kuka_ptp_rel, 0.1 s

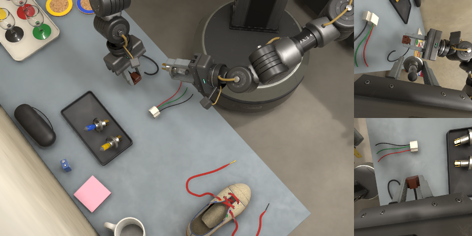R joints -47 127 19 102 -31 19 84, 536 -441 79, 24 25 -94, 78 -63 3, 30. L joints 83 -21 -89 38 -33 39 139, 534 -327 148, -24 -90 -37, -28 -30 91, 45. Torso joints 666. Camera 1115 -280 1327, -35 -2 -94, -9 100 1

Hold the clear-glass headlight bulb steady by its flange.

R: PTP_REL {A1 -2.37, A2 1.09, A3 0.51, A4 -1.09, A5 -0.32, A6 -0.47, A7 2.90}
R: GRIP(16.2)
L: PTP_REL {A1 -0.01, A2 0.04, A3 0.04, A4 0.10, A5 -0.01, A6 -0.06, A7 0.00}
L: GRIP(31.0)
